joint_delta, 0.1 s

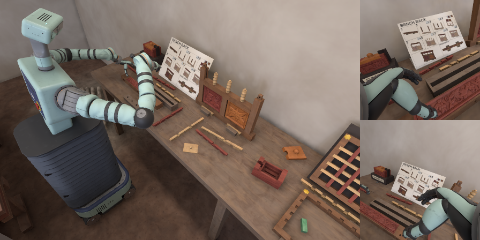R joints 60 74 -28 121 98 -80 94, 505 -172 307, 1 50 -87, 100 -1 0, 66, tips 13 0 105, 20 79 105, 5 79 105. L joints 46 57 -41 101 71 -54 71, 567 179 96, -1 -50 -87, -100 1 0, 67, tips 13 0 104, 20 -79 105, 6 -79 105. Torso joints 214. Base. Camera -56 -1065 1001, 45 52 -72, 75 -66 0

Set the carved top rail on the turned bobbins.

R496501502497500503494499t500500500i500500500m500500500 L503497499498498497502501i500499500m500501500 B485536501
